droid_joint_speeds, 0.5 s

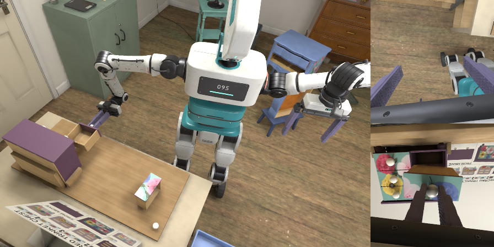R joints 18 86 -124 93 106 108 -171, 214 -602 114, 97 -25 0, 25 95 19, 23. L joints 157 55 -119 103 -49 110 -135, 340 300 467, 0 0 -100, 0 -100 0, 128. Torso joints 397. Base. Camera 944 -82 1106, -65 -4 -75, -16 98 8

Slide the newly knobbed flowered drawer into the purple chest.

[0.40, -0.30, -0.46, -0.35, 0.29, -0.02, -0.03, 1.00, 0.00, 0.00, 0.00, 0.01, 0.00, 0.00, 0.00, 0.00, 0.002, 0.000, 0.000, 0.000]
